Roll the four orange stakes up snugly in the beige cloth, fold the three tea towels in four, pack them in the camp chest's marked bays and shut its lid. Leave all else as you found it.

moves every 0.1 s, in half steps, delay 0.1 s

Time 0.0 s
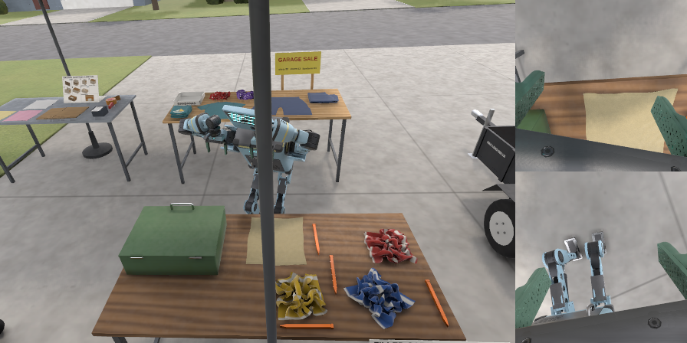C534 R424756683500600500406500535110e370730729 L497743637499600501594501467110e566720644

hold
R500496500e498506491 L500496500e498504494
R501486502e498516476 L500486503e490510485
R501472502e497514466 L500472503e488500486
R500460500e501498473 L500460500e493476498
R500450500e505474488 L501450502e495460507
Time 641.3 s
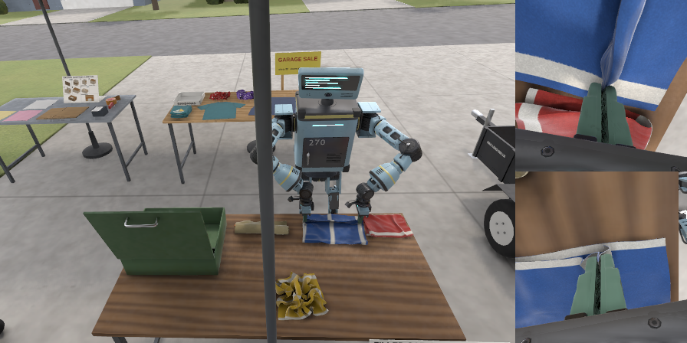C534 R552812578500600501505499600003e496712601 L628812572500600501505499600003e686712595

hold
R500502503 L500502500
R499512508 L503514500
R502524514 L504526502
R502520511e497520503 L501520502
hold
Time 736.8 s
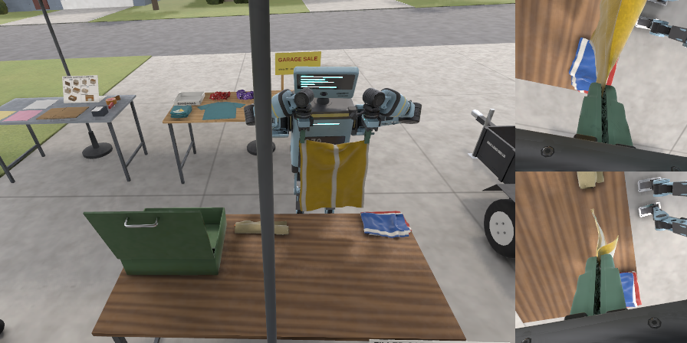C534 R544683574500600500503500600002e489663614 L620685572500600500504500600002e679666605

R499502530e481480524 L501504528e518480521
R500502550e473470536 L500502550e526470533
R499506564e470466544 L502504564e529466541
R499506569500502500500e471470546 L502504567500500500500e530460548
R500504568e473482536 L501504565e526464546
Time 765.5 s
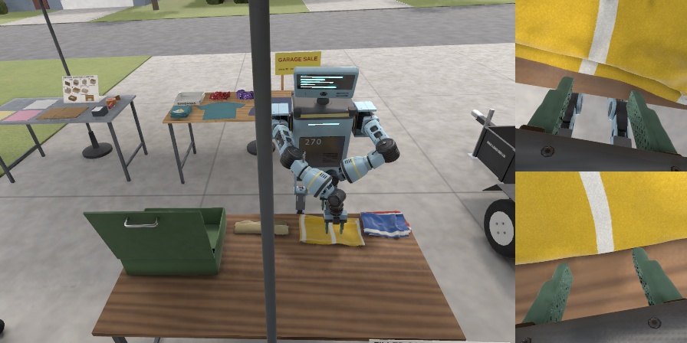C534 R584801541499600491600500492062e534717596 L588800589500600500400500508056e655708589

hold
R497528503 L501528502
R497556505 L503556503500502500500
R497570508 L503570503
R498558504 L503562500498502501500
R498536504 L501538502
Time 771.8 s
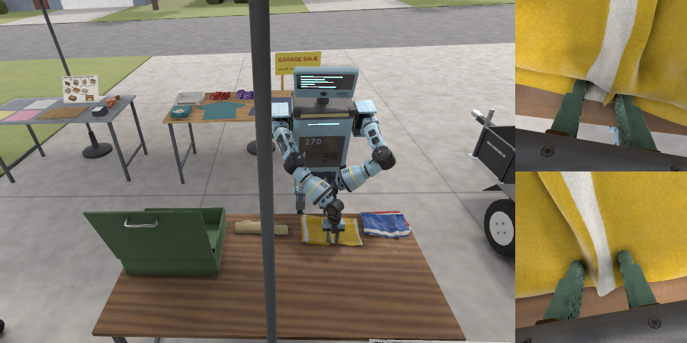C534 R583818542499600491600500492036e540729600 L588818589499600500400499510029e652720590

L500508500500500500497
R500508503501500502497
L500508500500500500497
R501508502500500500497
L501508502500500500497
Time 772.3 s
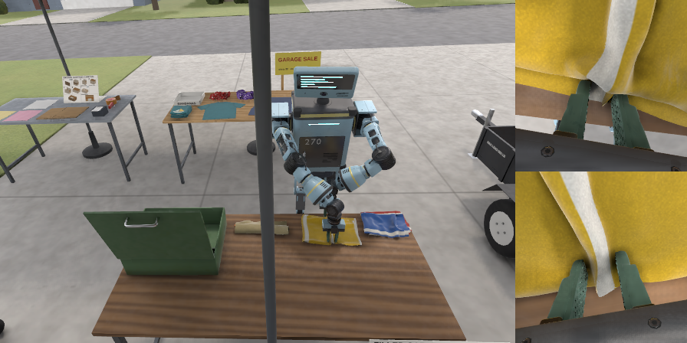C534 R583818542499600491600501492028e540729600 L588818589499600500401499510023e652720590

R500508500500500500497
L503508500502500499497
R498510501500500500497
L500506500500500500497
R498508501500500500497
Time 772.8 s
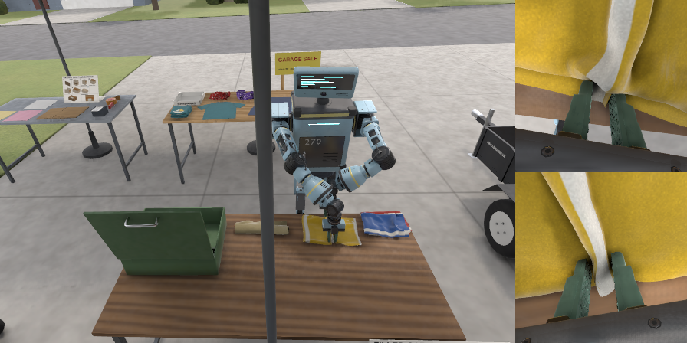C534 R583818542499600491600500492022e540729600 L588818589499600500401499510017e652720590

L503508500500500500497
R500508500500500500497
L503508500502498499497
R498508501500500500497
L503508500500500500497
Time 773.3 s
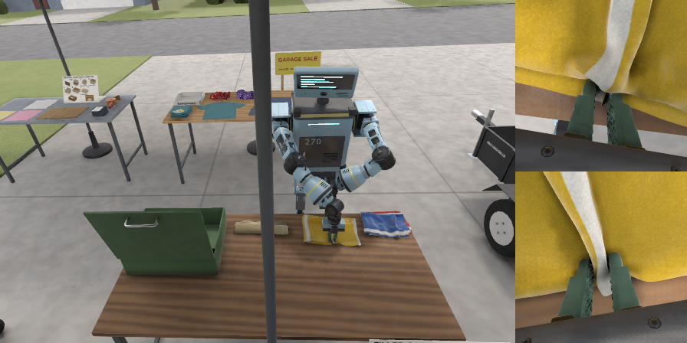C534 R583818542499600491600500492015e539729600 L588818589499600500400499509013e652720590

R500508500501500502497
L503508500502500499497
R500508500500500500497
L503508500500500500497
R498508501500500500497 L503508500500500500500
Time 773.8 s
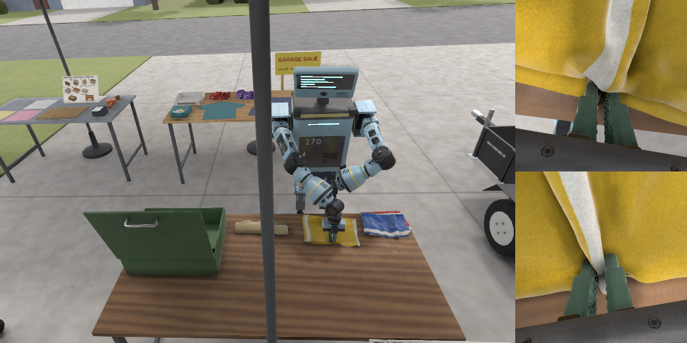C534 R583818542499600491600501492010e540729600 L588818589499600500400499510003e652720590

hold
R498510501500500500497
hold
R497508500
hold
hold
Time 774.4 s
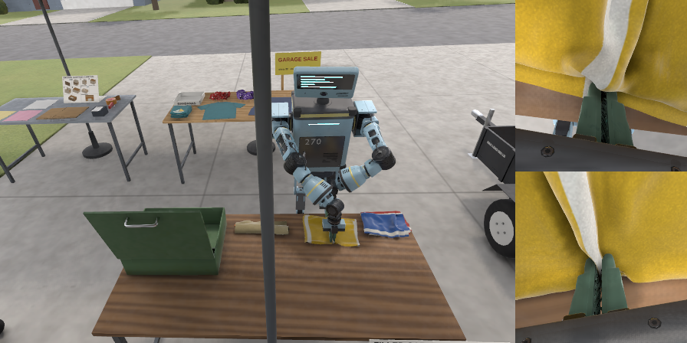C534 R584818542499600491600500492004e540729600 L588818589499600500400499510003e652720590

R497510500501500502507
hold
R497508500
hold
hold
R497508500500502500492 L503508500502500499497
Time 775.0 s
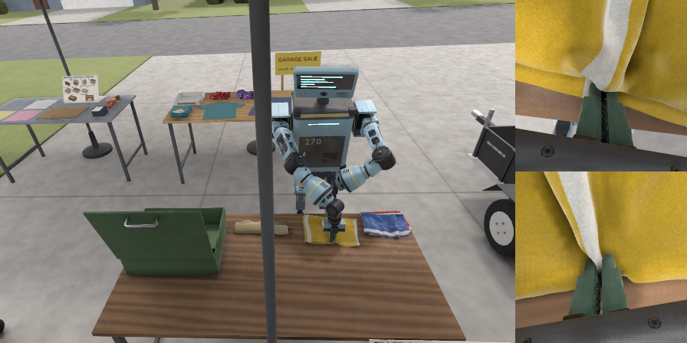C534 R584818542499600491600501492004e540729600 L588818589499600500400499510003e652720590

hold
R497508500500500500500
hold
R497504500 L503504500
R496500501 L503498500
R497490500 L503490500
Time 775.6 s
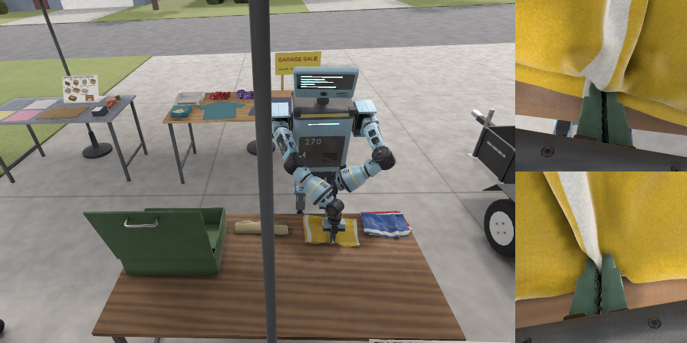C534 R583818542499600491600500492004e539729599 L588818589499600500400499510002e652720590

R498478501 L501478502
R500460500 L501462502
R498452501 L500450500
R500450500 L500450500
R498458501 L500456500
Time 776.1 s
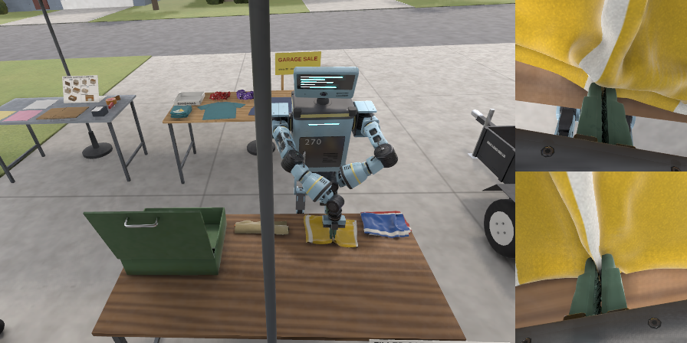C534 R583809542499600491600500492004e534720597 L588808589499600500400499510002e655713589

R498476501 L501476502
hold
L500502500
hold
hold
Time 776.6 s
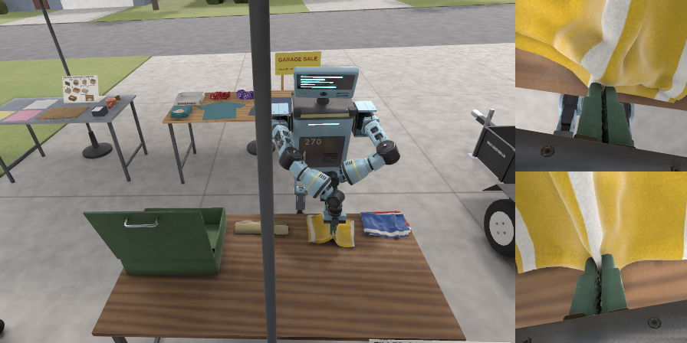C534 R583804542499600491600500492004e533718596 L589804589499600500400499510002e656711589

hold
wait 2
R502488499 L500488500
R500470497 L499470498
R499450496 L499450496
R499442496 L500440497e508456501
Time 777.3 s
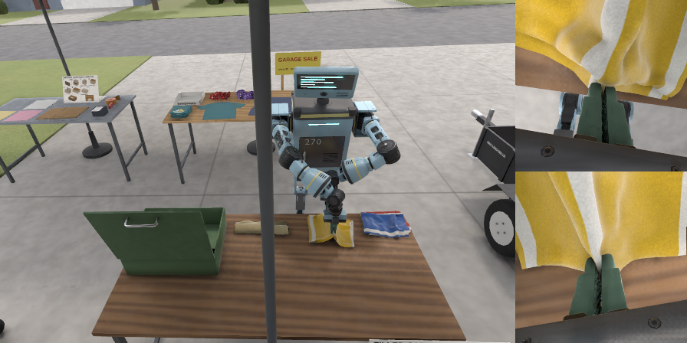C534 R583799542499600491600500492004e532714595 L588799588499600500400499510002e657708589

R500434494 L500434494
R499434496 L500434494
R499436496 L500436494
R498436494 L502436493
R496446495501508502500 L506444492500506500500
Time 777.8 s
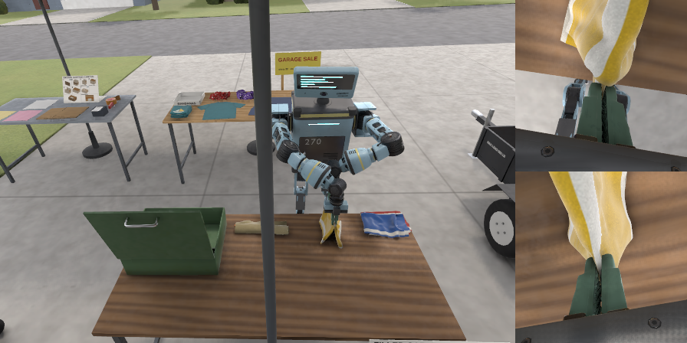C534 R583783541499600491600500491004e529706595 L588783587499600500401499510002e659698590

R492456497501516502500 L513456491500514500500
R489468496500520500500 L521468490502522499500
R486474496500524500500 L524474488502526499500
R485480497500526500500 L525480486500526500500
R486484496500526500500 L524484485500526500500
